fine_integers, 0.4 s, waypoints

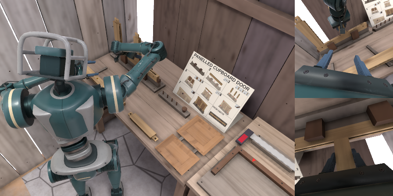R 513 -407 160, 36 -65 -67, 88 48 0, 48. L 429 -126 168, 32 -89 -33, -82 -9 -56, 67. Base. Camera -730 -200 1170, 64 -14 -75, -21 -98 1
51348,-40715,15955,12107,20342,-5324,4775,42942,-12647,16757,13867,-18593,15788,6692,0,0,0

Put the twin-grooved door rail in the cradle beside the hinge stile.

51359,-40709,15954,12086,20344,-5315,7275,42945,-12645,16746,13869,-18593,15786,6692,-6,0,-2
